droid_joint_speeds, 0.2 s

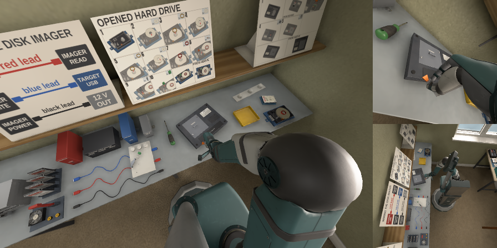R joints -74 31 137 -27 -4, 170 421 80, 5 2 -100, 23 97 3, 3, tips 16 34 124, 16 58 125, 7 45 63. Torso joints 629. Base. Head 68 62. Camera -36 233 801, 18 43 -88, 93 -38 0

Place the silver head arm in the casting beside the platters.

[-0.01, 0.00, 0.00, 0.00, 0.00, 1.00, 0.000, 0.000, 0.000, 0.000, 0.000, 0.000, 0.000, 0.000, 0.000, 0.000, 0.335, 0.000, 0.00, 0.00, 0.00]
